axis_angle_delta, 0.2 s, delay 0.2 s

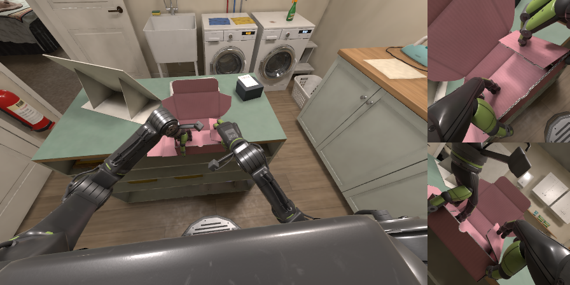R 450 -78 925, 49 5 -87, 83 27 49, 74, tips 15 2 124, 24 91 125, 6 89 125, -10 40 66, -21 39 59. L 451 74 878, -23 0 -97, -96 19 23, 84, tips 15 3 124, 24 -96 126, 6 -95 125, -10 -40 66, -22 -39 60. Base. Head -6 55. Camera 89 -8 1402, 57 -6 -82, -11 -99 0

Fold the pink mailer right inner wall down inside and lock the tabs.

right position: -0.3 0.7 -0.4; rotation: 0.31 0.27 -0.91 0.9; gripper: 5.6; thumb: 0.1 1.0 0.1; index: 0.0 -0.8 0.1; middle: 0.0 0.0 0.0; ring: 0.0 0.0 0.0; little: 0.1 0.0 -0.1
left position: -0.8 -0.2 -1.5; rotation: -0.01 0.98 -0.21 3.8; gripper: 8.6; thumb: 0.0 0.0 0.0; index: 0.0 0.0 0.0; middle: 0.3 -0.4 0.3; ring: 0.0 0.0 0.0; little: 0.0 0.0 0.0
base: 0.0 0.0 0.0
